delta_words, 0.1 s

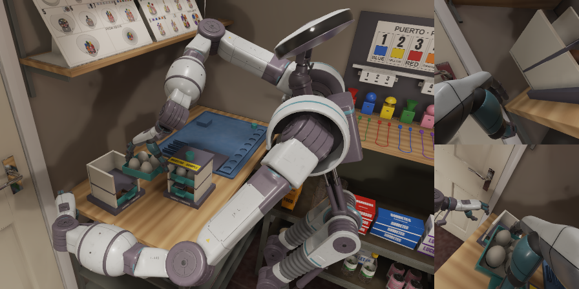R -230 703 1019, 2 100 -1, -90 2 43, 119, tips 22 -28 144, 31 139 148, 7 139 150. L -531 899 965, -27 76 59, 39 64 -66, 60, tips 21 -18 153, 30 -98 155, 6 -98 155. Base. Camera 931, 3 51 86, 100 -5 0

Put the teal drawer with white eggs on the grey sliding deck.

R left 4 down 37 near 21 cw 5t497513504i499477507m500489502 L right 0 close 1t500499500i500500500m500499500 B500500500
